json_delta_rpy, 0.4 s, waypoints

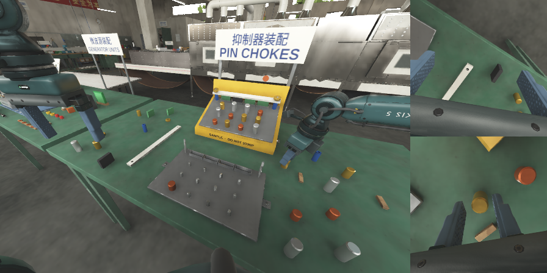R 494 -243 892, 12 11 -99, 65 -76 0, 36. L 340 327 1060, 0 0 -100, 0 100 0, 110. Base. Head 6 34. Camera 117 9 1226, 82 8 -57, 10 -99 0

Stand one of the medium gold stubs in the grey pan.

{"right": {"position": {"x": 0.1, "y": 0.0, "z": -14.1}, "rotation": {"roll": 0.0, "pitch": -0.1, "yaw": 0.0}}, "left": {"position": {"x": 0.0, "y": -0.1, "z": 0.1}}, "base": {"forward": 0.0, "left": -0.1, "turn_left": 0.0}, "head": {"pan": 0.1, "tilt": 0.0}}
